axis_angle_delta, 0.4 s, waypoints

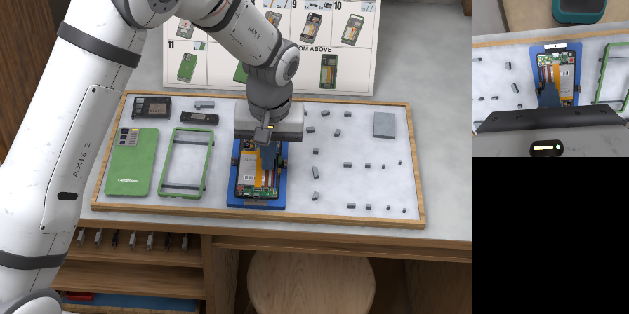R 531 -230 48, 0 0 -100, -12 99 0, 0. Base. Camera -281 -346 912, 68 14 -72, 19 -98 -1

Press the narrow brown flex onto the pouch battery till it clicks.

position: -0.1 0.0 -0.7; rotation: 0.19 -0.10 -0.98 0.5
base: -0.1 0.0 0.0
